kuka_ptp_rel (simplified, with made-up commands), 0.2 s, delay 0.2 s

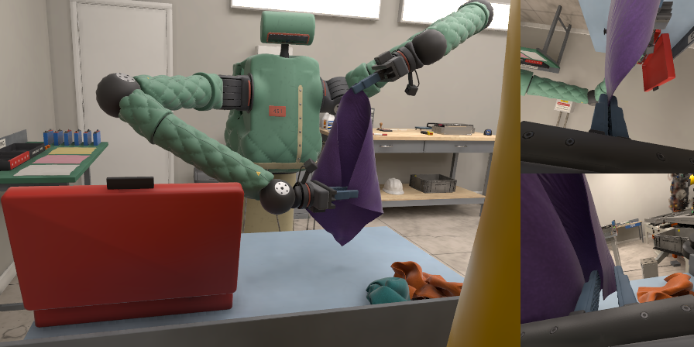R joints 92 42 -118 106 30 40 46, 707 16 232, -11 99 0, 99 11 0, 22. L joints 137 41 -132 114 2 43 -83, 661 30 502, -16 -83 -53, 98 -19 -1, 2. Torso joints 756. Base. Camera 1623 -450 504, -95 23 -22, 22 97 4

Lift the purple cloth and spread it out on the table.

R: PTP_REL {A1 -0.30, A2 0.15, A3 -0.07, A4 -0.10, A5 -0.20, A6 0.20, A7 -0.17}
L: GRIP(0.3)
